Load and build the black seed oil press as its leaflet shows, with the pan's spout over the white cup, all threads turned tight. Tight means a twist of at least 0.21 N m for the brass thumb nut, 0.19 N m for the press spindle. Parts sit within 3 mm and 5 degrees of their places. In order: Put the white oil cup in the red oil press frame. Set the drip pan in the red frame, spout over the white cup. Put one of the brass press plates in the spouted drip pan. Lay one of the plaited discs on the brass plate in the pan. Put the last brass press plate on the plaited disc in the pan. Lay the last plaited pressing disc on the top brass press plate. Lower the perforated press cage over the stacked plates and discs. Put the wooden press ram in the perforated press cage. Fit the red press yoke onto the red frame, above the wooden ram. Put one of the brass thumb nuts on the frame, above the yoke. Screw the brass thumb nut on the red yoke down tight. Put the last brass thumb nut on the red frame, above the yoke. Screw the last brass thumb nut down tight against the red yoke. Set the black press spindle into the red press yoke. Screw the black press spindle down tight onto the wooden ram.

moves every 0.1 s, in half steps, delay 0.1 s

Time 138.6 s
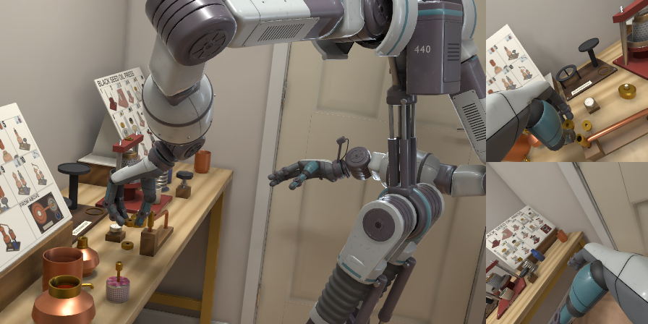C515 R547643722419541459461516591119t521486652i530630654m506630654e693604654 L444636600500600500599500485020t522465653i534425655m509424655e480514502

L472434586
L472438591
L471444592
L471448595e490614550
L472450598e482610567
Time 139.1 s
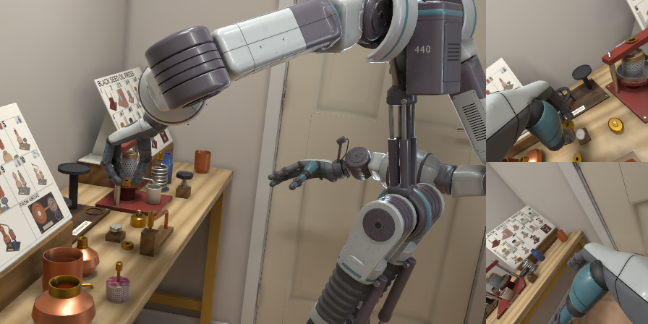C515 R547643722419541459461516591119t521486652i530630654m506630654e693604654 L437619623500600500599500485020t522464653i534425655m509424655e480534506

L471450600
L471452600
L471456600
L472458601499502502500
L474460599
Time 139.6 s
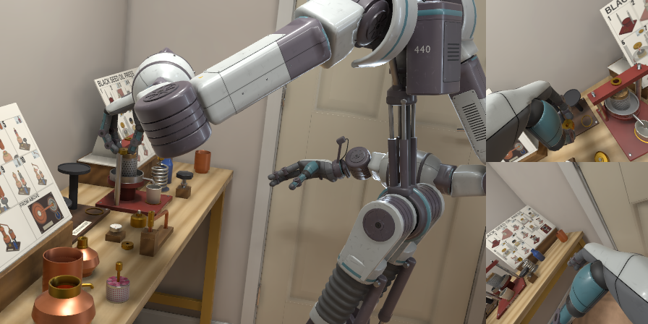C515 R547643722419541459461516591119t521486652i530630654m506630654e693604654 L429606649501600500599499485020t522464653i534425655m509424655e474561528

L477466594e469538603
L479474583e473526592
L484486563e484518568
L492502540
L496514518
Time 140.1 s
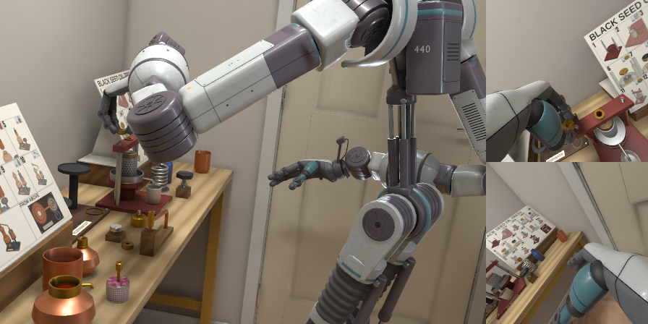C515 R547643722419541459461516591119t521486652i530630654m506630654e693604654 L424600671501600499599499484020t522464653i534425655m509424655e467571554

L500522504
L499516497
hold
L500500500
hold
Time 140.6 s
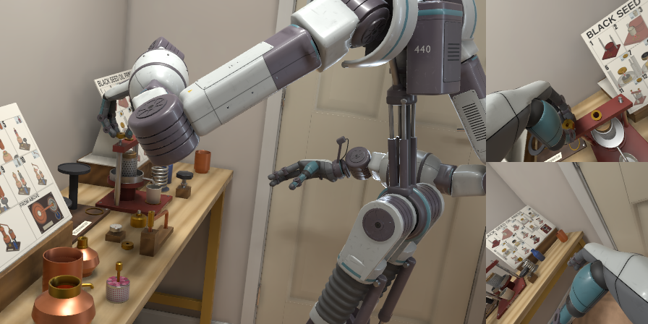C515 R547643722419541459461516591119t521486652i530630654m506630654e693604654 L423603672500600500599500484020t522464653i534425655m509424655e467572556

hold
hold
L500504500
L500508500
L500512500
L497512501
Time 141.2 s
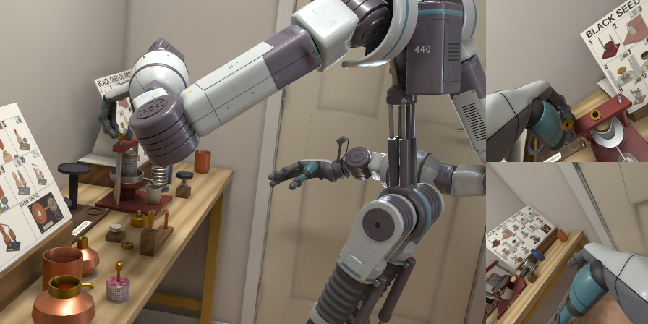C515 R547643722419541458461516591119t521486652i530630654m506630654e693604654 L424604672500600500599500484020t522464653i534425655m509424655e468573556

L500514500
L500510500
L500504500
hold
hold
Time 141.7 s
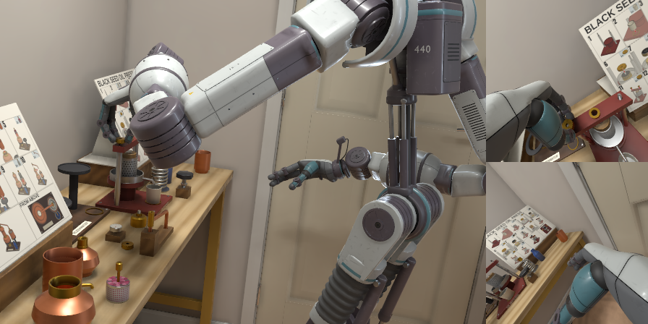C515 R547643722419541458461516591119t521486652i530630654m506630654e693604654 L423607672500600500599500484020t522464653i534425655m509424655e468574556

L502502501500544500500
L502502501500588500500e490436418
L501500498503600499500
L501502498504594498500
L500502500503588499500e483434459
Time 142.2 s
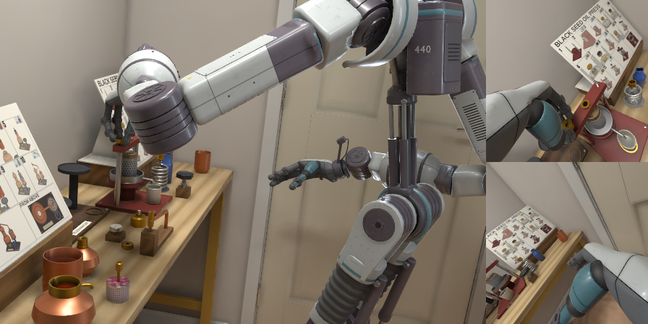C515 R547643722419541458461516591119t521486652i530630654m506630654e693603654 L423607672500600499574500433020t522464653i534425655m508424655e467564544

L500500500501582498500
L500502500502576497500t500491498
L498502499502554497500t500496499i500502499m500502499
L498500499501524498500t499500500i500499500m500499500
L500502500501506498500t500501500
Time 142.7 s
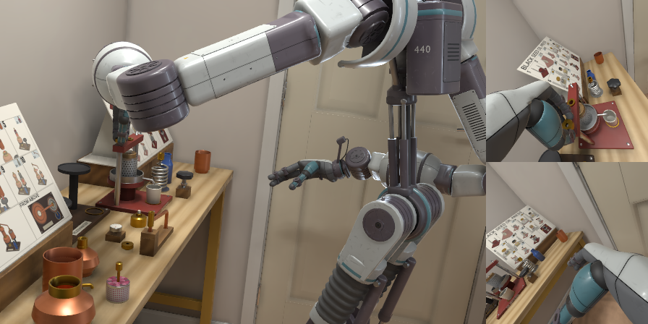C515 R547643722419541459461516591119t521486652i530630654m506630654e693604654 L423607672500600499521500402020t522465653i534424655m508424654e463553539

L500502500501502498500i500499500m500499500
Lt500501500i500499500m500499500
L500500500t500502500i500498500m500498500
L502500501500478500500t500506500i500493500m500493500e512520496
L502500501500446500500t499509500i500489500m500489500e532562501
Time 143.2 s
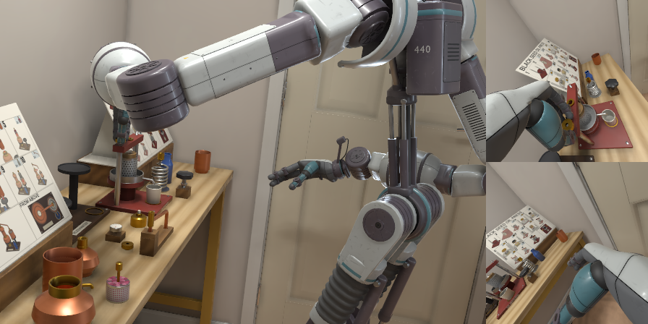C515 R547643722419541459461516591119t521486652i530630654m506630654e693604654 L423607672500600500521500402025t522467653i534422655m508421655e463553539

L502500501500424500500t500506500m500491500e552604518
L500498500499410502500t500502500e555612537
L498498499498400503500t500499500
L497500501498394503500
L497500501498394503500t500499500
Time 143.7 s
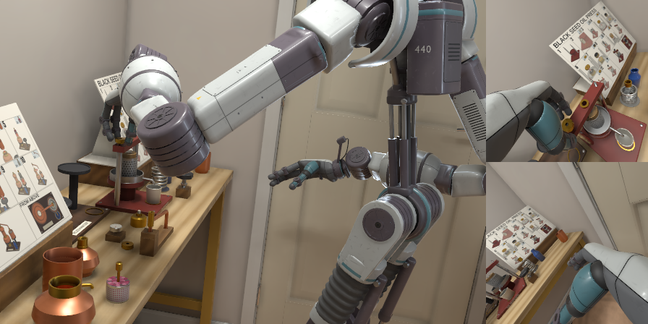C515 R547643722419541459461516591119t521486652i530630654m506630654e693603654 L423607672501600500583499444042t521473653i534412655m508411655e473574546

L491502504498424503500
L481504504
L472504492497492501500
L469502474
L463500479499500502500t499495500
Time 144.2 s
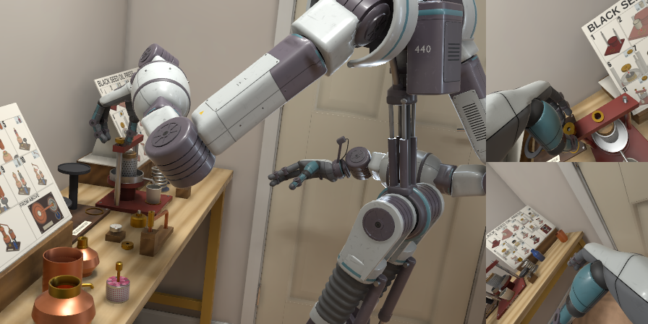C515 R547643722419541458461516591119t521486652i530630654m506630654e693604654 L420608671501600500599499485047t522478654i534412655m508411655e476585560

L457500494t499491500
L461500518t501489499
L472500537t504488499
L496500545t506491499
L518502542t508496500e496508533
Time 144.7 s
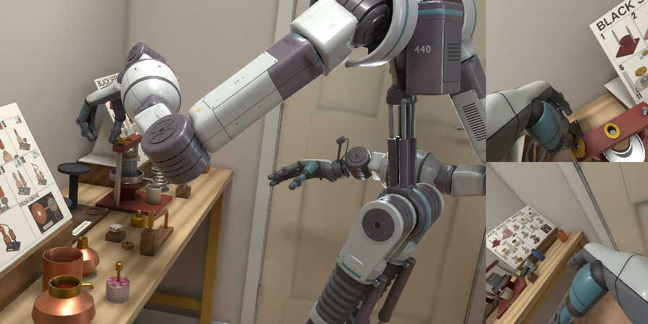C515 R547643722419541459461516591119t521486652i530630654m506630654e693604654 L411608673500600500599500484036t516468652i534412655m508411655e474583562

L538500526t507501501
L545500504t505506501
L538502481t502509502
L526502466t498511502
L503502457t495511501
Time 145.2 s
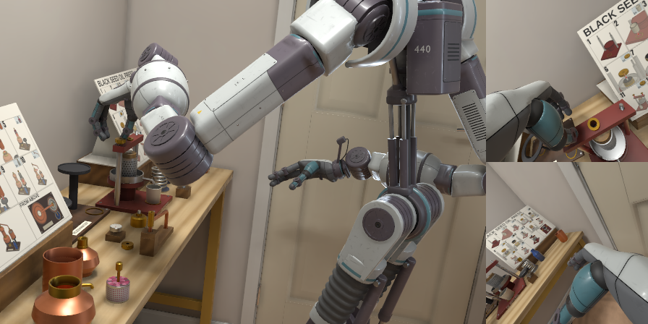C515 R547643722419541458461516591119t521486652i530630654m506630654e693604654 L419608676500600500599500485034t530466653i534412655m508411655e475585565

L482502458t492508500
L465500473t491501499
L455500493t491495499
L459500517t494490499
L473500535t500487499
